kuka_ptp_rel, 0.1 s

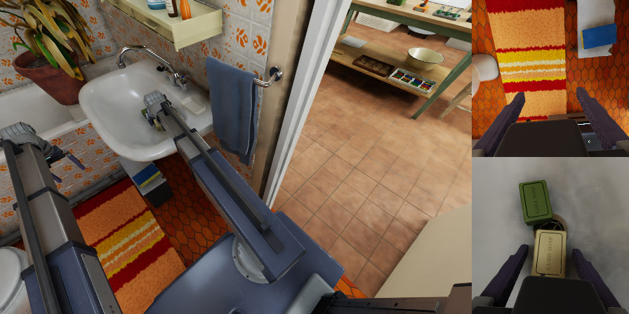R joints 6 81 124 -2 -58 12, 778 -251 729, 53 -9 -85, -27 -96 -7, 68. L joints 0 154 188 0 -90 0, 793 169 692, 0 0 -100, 0 -100 0, 80. Torso joints 441. Camera 15 -50 1383, 44 -40 -80, -68 -74 0

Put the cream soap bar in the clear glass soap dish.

; hold
